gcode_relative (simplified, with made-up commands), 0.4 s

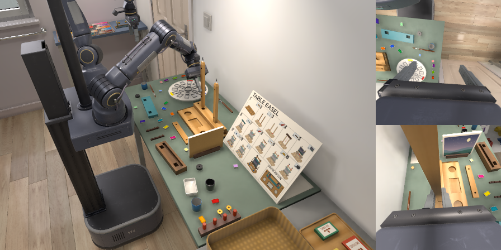R 541 -135 162, 0 -71 -71, -100 0 0, 15. L 336 335 331, 0 0 -100, 0 100 0, 110. Base. Camera -22 -1257 911, 31 73 -62, 91 -41 -4

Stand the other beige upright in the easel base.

T1 G91 G1 X-0.1 Y0.2 Z-3.9 A0.0 B0.0 C0.0 S0.0
